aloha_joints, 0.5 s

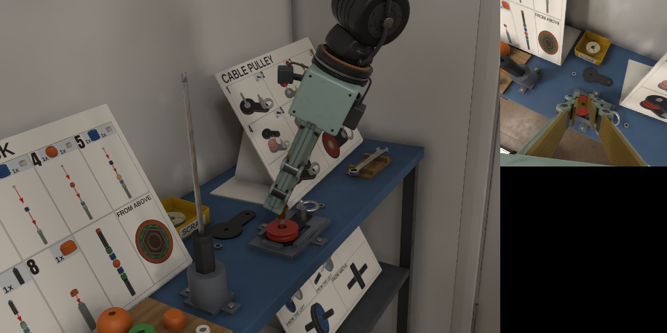R joints 24 37 127 104 16 39, 722 -205 93, 42 12 -90, 28 -96 0, 21. Torso joints 47. Camera 272 506 495, 54 -75 -38, -83 -56 -7
[0.417, 0.646, 2.210, 1.808, 0.287, 0.676, 0.12, 0.047]

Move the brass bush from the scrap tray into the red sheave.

[0.418, 0.687, 2.215, 1.956, 0.302, 0.522, 0.00, 0.047]
